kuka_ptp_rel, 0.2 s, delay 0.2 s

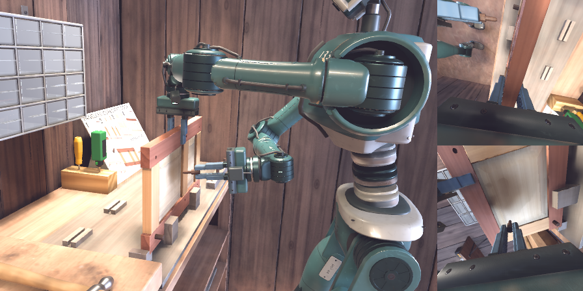R joints 45 14 -102 115 -42 -99 4, 400 33 981, 99 12 -12, -13 4 -99, 12. L joints 91 -3 -91 64 91 -90 -24, 496 -74 1035, 0 0 -100, 100 -2 0, 24. Torso joints 464. Base. Camera 191 906 1279, 18 -95 -24, -98 -20 5

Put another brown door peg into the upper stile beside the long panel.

R: PTP_REL {A1 -3.32, A2 -7.81, A3 5.47, A4 -8.08, A5 -4.93, A6 2.06, A7 -5.78}
R: GRIP(0.0)
L: PTP_REL {A1 0.03, A2 -0.03, A3 0.03, A4 -0.11, A5 0.03, A6 -0.05, A7 -0.08}
L: GRIP(0.3)
